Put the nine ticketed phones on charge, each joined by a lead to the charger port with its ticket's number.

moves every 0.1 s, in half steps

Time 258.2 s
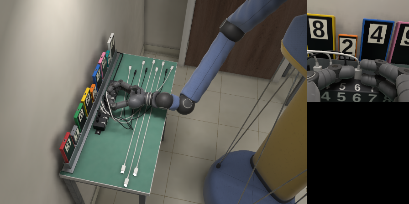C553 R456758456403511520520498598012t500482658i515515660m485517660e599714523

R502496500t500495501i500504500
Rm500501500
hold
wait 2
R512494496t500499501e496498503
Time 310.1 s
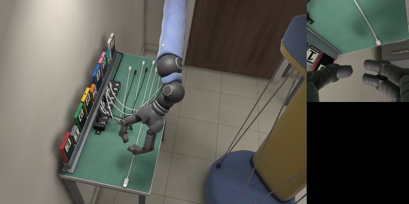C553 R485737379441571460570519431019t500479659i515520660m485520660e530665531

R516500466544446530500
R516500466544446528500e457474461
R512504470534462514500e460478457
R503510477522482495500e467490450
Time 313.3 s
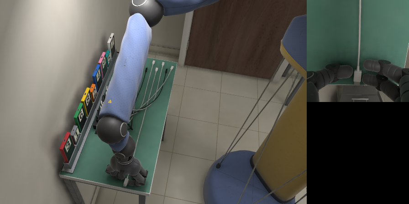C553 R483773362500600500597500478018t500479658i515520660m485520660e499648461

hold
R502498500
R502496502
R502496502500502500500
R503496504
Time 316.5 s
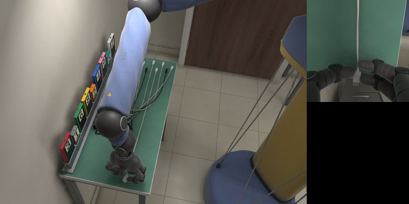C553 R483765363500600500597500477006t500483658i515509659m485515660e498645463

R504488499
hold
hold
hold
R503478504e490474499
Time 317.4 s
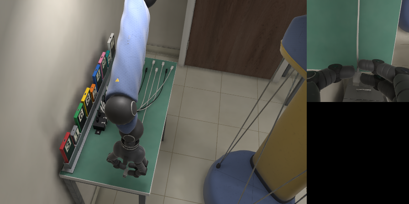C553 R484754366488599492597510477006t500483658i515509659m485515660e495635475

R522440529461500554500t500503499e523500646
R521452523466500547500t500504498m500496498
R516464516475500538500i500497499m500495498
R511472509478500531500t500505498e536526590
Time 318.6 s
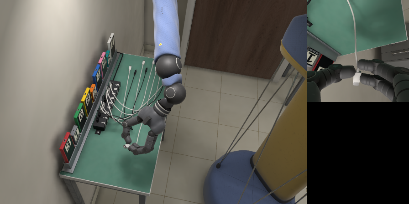C553 R485738381442571461563509423005t500484658i515508660m485515661e515645527

R490496534458552471500e535512548
R490496534458550473500e532508546
R490496534458550473500
R489496536456550473500
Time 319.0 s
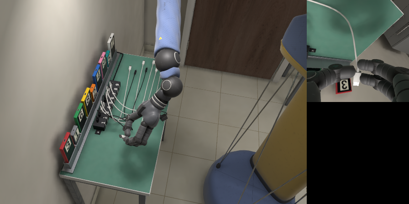C553 R483738387441571461534477409005t500484658i515508660m485515661e522648535

R489496538456550473500
R487496542455550478500
R486496546453552482500
R486496548454552484500e538502545
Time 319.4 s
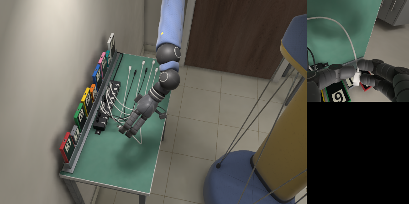C553 R480737397438568460489442419005t500484658i515508659m485515661e530650545

R486496550452552486500e535502540
R486494548452552486500
R486496548454552486500
R486496546454550486500
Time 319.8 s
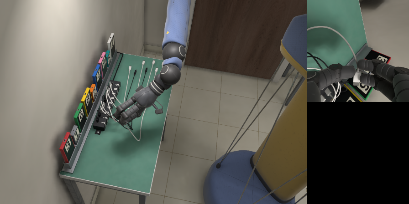C553 R476736407431562462457423453005t500484658i515508659m485515661e537651552

R486498546454552484500
R484496548452552484500
R486496548454552486500e525506519
R490500562450548488500e530500526
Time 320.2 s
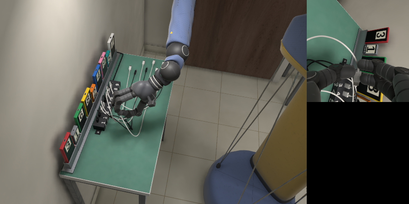C553 R473736418425558468438421501005t500484658i515508659m485515661e543653556

R494502575447544495500e539496537
R498508591443542499500e546494542
R499510599442542502500
R499512603440542502500
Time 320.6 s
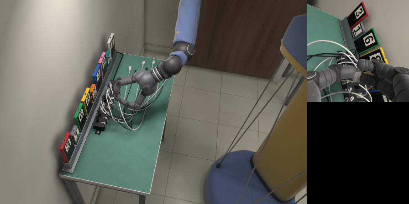C553 R471738436417549471444434550005t500484658i515507659m485515661e552651564

R501512599440540502500
R499510599440540504500
R499510599442540504500e531506518
R501510597442540502500e526506513
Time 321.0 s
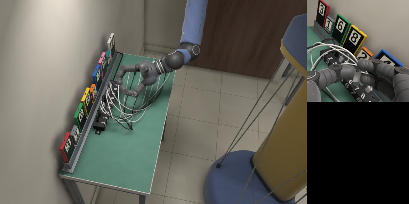C553 R470740457410537477464464586005t500484658i515507659m485515661e560652569

R499512597442542502500e528512510
R492516580453540508500e527542490
R485522558468538516500e524576467
R478528531485536524500e513608434
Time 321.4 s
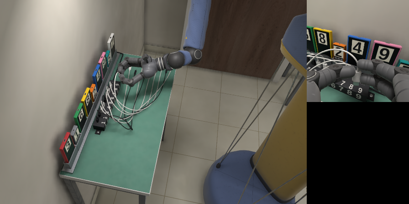C553 R468743475404526492490496599005t500484658i515507659m485515661e565658568

R473536512500536528500e506628406
R473534497508532529500e523636398
R479528493507528525500e559632410
R488520498507522519500e568606433
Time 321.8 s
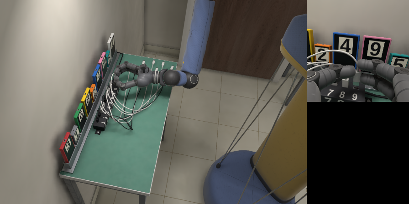C553 R462750477401508512512495599005t500484658i515507659m485515661e571683551

R494514501506514511500e552572451
R496506501503508506500e527538472
hold
Rt500504498i500498499m500496498
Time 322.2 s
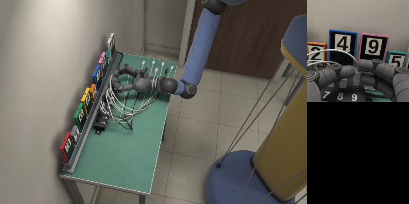C553 R461752478402502519519495598005t500484658i515507659m485515661e578693545

hold
Rt500503499i500499500
hold
hold
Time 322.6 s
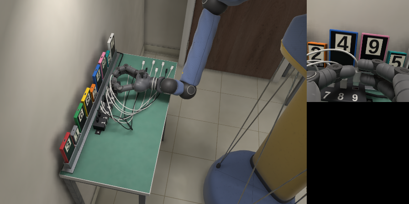C553 R461752477402502520519494598005t500484659i515508660m485515661e578693545

R504496497i500498499
hold
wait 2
R498502500500498502500
R496510503e512504500
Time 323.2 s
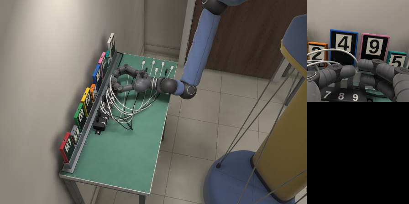C553 R461752477402502519519494598005t500484659i515508660m485515661e578693544

R497512504500496500500e520508501
R499510504e521506503
R500506502e519506504
R502502500500498500500e516506502
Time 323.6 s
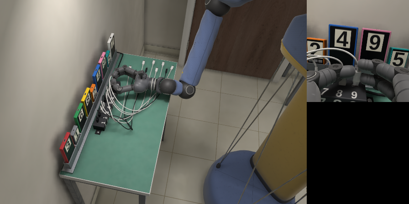C553 R460755478402502517517494598005t500484659i515508660m485515661e582695544

Re510504503
R502496500
hold
hold
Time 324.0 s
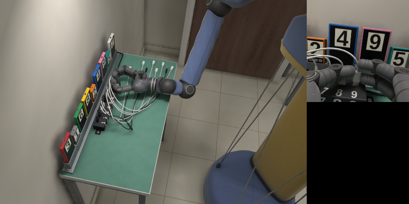C553 R460755478401502517517494598005t500484659i515508660m485515661e583695545

R500500498e505504495
R496504499e513510492
R498504498e517512494
R500502500e518512496
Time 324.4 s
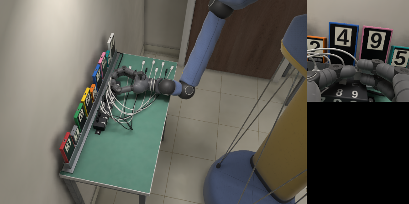C553 R459756478401502517517494598004t500484659i515507660m485514661e586697544

R502504500t500503498i500498499m500496498e520512495
R502504500t500504498m500495498e519512493
Ri500497499
R502502500500500500500t500505498i500497498m500494497
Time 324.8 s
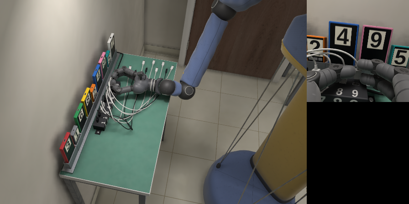C553 R459756478401502517517495598004t500485658i515507660m485515661e589699543

Ri500496498
Rt500506497m500493497
hold
hold
R502496500
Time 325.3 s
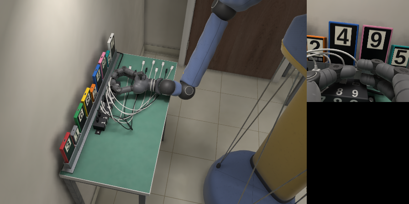C553 R459756478401502517517495598004t500485658i515507660m485515661e589699543

R504488499e515502504
R510482499e525504505
R518482498e527506505
R516486496e524506501
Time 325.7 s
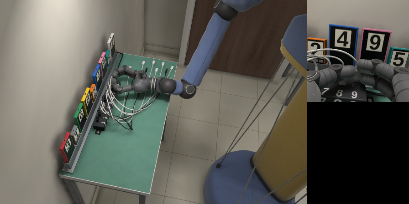C553 R460754478401502517517495598004t500485659i515507660m485515661e593700544

R512492496e524508499
R506494499e516506498
R504496499
hold
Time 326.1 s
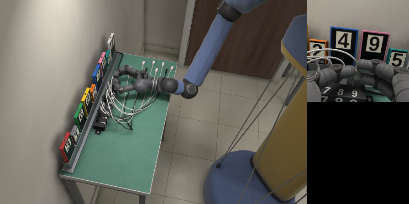C553 R461753477401502517517495598004t500485659i515507660m485515661e597701543

hold
hold
R500498500497502492500
R498498500492504485500
R496498499491506481500
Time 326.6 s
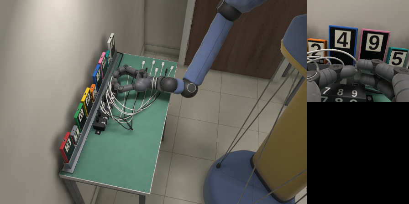C553 R461754478402507518518496598003t500485659i515507660m485515661e597700544

R498500498491506479500
R498500498492506483500
R498500500494504487500
R500498498497502490500
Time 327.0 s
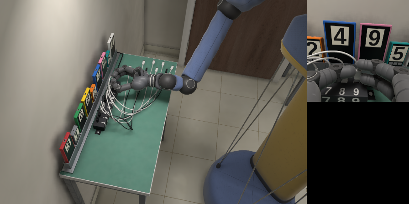C553 R460755478404520521521499598003t500485659i515507660m485515661e596699545

R500496498497502494500
hold
R502496498500500498500
hold
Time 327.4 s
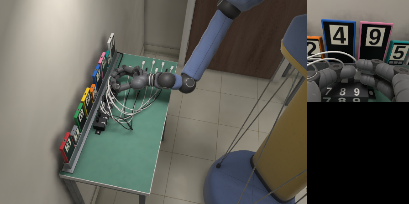C553 R460755477405523522522500598003t500485659i515507660m485515661e596699546

hold
R502500500
R502500500
R502502500
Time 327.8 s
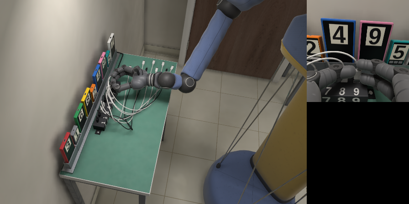C553 R460755478405524521522500598003t500485659i515507660m485515661e596699546

R500502498
R500502498
R500502500
R502502500
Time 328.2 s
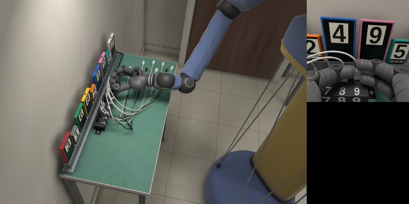C553 R459756478405524521522500598003t500485659i515507660m485514661e596699545

R502504500e492496503
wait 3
Rt500509495i500494496m500491495
Rt500510495i500493496m500490495
R502504500
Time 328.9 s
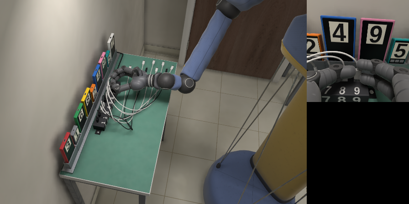C553 R459757478405524521522500598003t500485659i515506660m485515661e595699546

R502508500502498502500
R502510502m500489494
R502512502t500510494
R502516502502498500500
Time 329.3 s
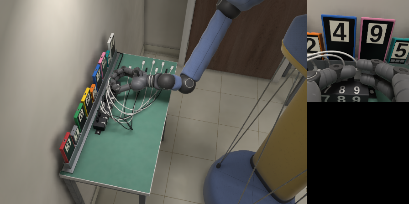C553 R459757478405522521521499598003t500485659i515506660m485515661e595699546

R502518500
R502520502
R500520502504500499500
hold
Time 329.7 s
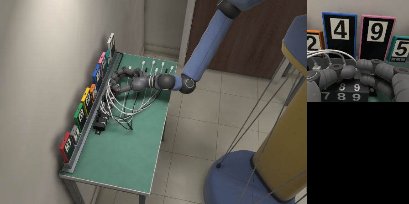C553 R460758477404522519520499598003t500485658i515506659m485515662e595699546

hold
R498516502502500498500
hold
hold
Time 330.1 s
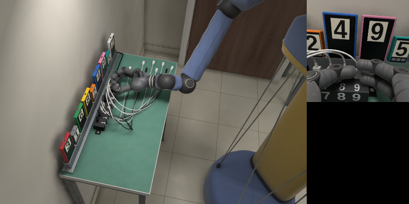C553 R460758477404522519519499598003t500485658i515506659m485515662e595698546

R498510502
R498504502
R498498502
R498492502
